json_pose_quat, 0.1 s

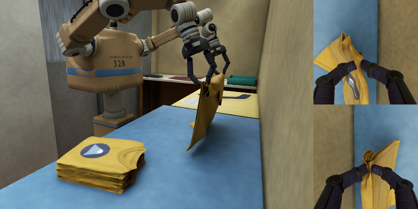R 579 -198 1086, 41 1 -91, -91 -1 -41, 1, tips 0 -1 144, 0 16 145. L 572 221 1087, 41 1 -91, 91 1 41, 0, tips 0 -2 143, 0 -19 144. Base. Camera 719 -834 1169, -44 86 -26, 89 46 2
{"right": {"position": [0.579, -0.198, 1.086], "rotation": [0.150, -0.695, 0.688, -0.144], "gripper": 0.001, "thumb": [0.000, -0.001, 0.144], "index": [0.000, 0.016, 0.145]}, "left": {"position": [0.572, 0.221, 1.087], "rotation": [0.148, 0.688, 0.695, 0.151], "gripper": 0.000, "thumb": [0.000, -0.002, 0.143], "index": [0.000, -0.019, 0.144]}, "base": [0.000, 0.000, 0.000]}

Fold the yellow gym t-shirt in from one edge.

{"right": {"position": [0.590, -0.198, 1.102], "rotation": [0.171, -0.691, 0.682, -0.169], "gripper": 0.000, "thumb": [0.000, 0.024, 0.126], "index": [0.000, -0.025, 0.119]}, "left": {"position": [0.583, 0.221, 1.103], "rotation": [0.168, 0.683, 0.689, 0.175], "thumb": [0.000, -0.027, 0.126], "index": [0.000, 0.019, 0.122]}}
